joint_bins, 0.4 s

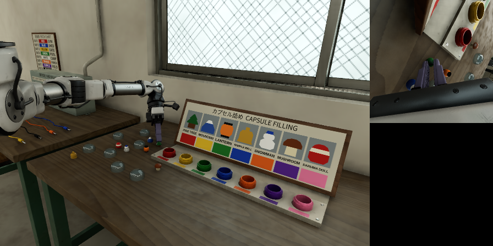R joints -46 83 93 55 -116 -101 29, 790 111 28, -36 -44 -82, -53 -63 57, 11. Torso joints 640. Base. Camera 137 -526 416, 75 58 -33, 62 -79 2

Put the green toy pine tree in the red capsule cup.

121 133 124 141 127 130 114 21 128 128 128 128
